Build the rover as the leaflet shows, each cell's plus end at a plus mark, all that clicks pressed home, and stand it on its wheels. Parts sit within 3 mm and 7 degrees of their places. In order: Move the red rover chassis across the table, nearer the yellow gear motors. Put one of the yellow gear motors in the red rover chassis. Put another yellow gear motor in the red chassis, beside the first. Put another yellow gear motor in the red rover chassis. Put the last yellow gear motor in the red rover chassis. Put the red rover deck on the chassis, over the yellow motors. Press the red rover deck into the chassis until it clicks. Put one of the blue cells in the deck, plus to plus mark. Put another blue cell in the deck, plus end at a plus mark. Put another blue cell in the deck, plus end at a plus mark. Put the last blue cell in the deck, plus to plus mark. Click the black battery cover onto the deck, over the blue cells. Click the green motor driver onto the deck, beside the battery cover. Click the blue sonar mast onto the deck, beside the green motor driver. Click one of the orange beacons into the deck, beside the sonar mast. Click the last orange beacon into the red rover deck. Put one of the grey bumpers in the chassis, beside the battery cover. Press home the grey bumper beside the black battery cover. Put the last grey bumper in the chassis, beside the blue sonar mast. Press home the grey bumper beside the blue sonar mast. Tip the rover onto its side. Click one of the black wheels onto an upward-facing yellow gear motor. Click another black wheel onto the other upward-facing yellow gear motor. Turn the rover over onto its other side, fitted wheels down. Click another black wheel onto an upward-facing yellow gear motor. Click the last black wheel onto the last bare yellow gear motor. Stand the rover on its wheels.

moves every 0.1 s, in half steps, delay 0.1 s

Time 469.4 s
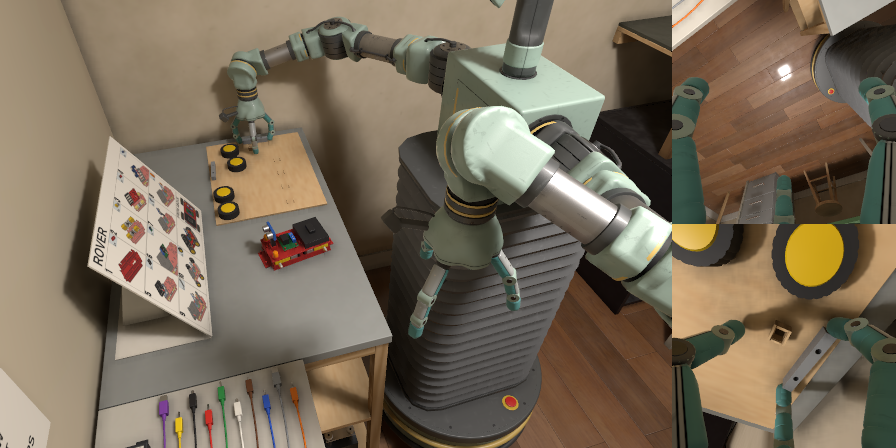C542 R427702574501600495483505598087t500451646i546526647m454526647e495625582 L531630358500600500472500596142t500582647i571459647m429459647e589597326

R507438490500494500500m510498500
R515428477500488500500i490498500
R536438447501474502500m511498500
R557456418501458502500i489497500
R571474393501444502500m511497499
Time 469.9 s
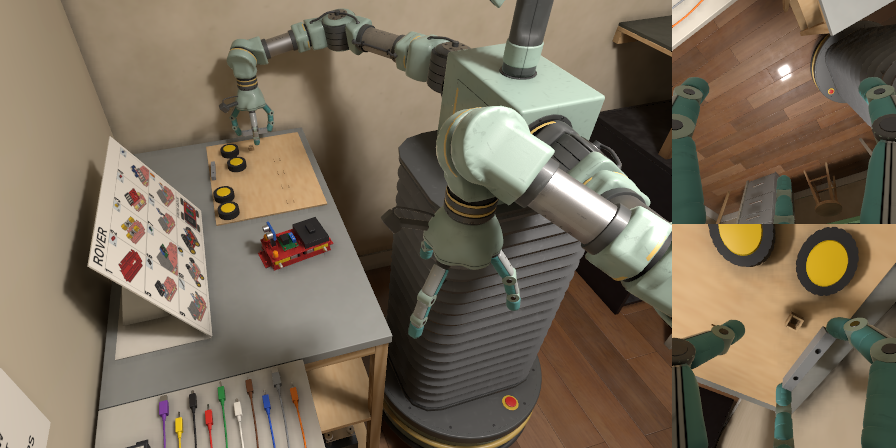C542 R431692568501600495471505596087t500451646i546526647m454526647e498620586 L531630358500600500472500596142t500582647i571459647m429459647e589597326

R579482383501438502500i488497499m512497499
R580484377501436502500
R581486376500436500500i487497499
R581486376500436500500m513498499e485486486
R581486376502436499500i486497499e478484479
